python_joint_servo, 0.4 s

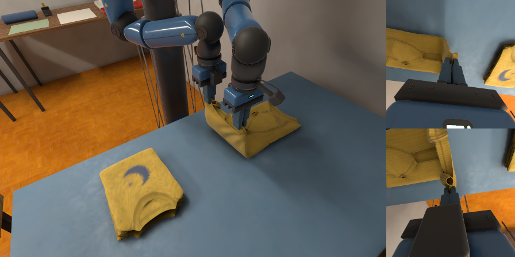R joints -27 -4 108 0 -103 26, 372 -71 951, 0 1 -100, 1 -100 -1, 4. L joints -32 28 65 0 -93 -148, 520 -65 952, 0 0 -100, 0 -100 0, 7. Torso joints 838. Base. Camera 835 -380 1362, -63 33 -70, 51 86 -5
right.servo_j([-0.470, -0.075, 1.878, 0.003, -1.804, 0.461])
right.gripper.move(0.004)
left.servo_j([-0.561, 0.480, 1.139, 0.002, -1.619, -2.577])
left.gripper.move(0.007)
torso.move(0.838)
base.move(0.000, 0.000, 0.000)

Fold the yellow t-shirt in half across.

right.servo_j([-0.470, -0.074, 1.878, 0.002, -1.805, 0.461])
right.gripper.move(0.003)
base.move(0.000, 0.096, -0.001)
